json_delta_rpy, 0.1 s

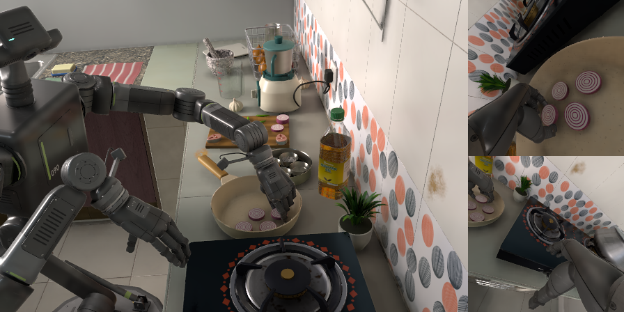R 434 -245 984, 0 0 -100, 100 0 0, 96, tips 15 -12 123, 21 106 124, 4 106 125, -13 107 122, -28 104 102. L 636 97 820, 17 12 -98, -57 82 0, 26, tips 15 -18 124, 15 -74 125, 7 -44 70, -10 -41 62, -21 -39 56. Base. Camera 763 -859 1631, -21 81 -54, 98 20 -7

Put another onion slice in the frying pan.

{"left": {"position": {"x": 0.1, "y": 1.1, "z": 0.3}, "grip": 0.12}}
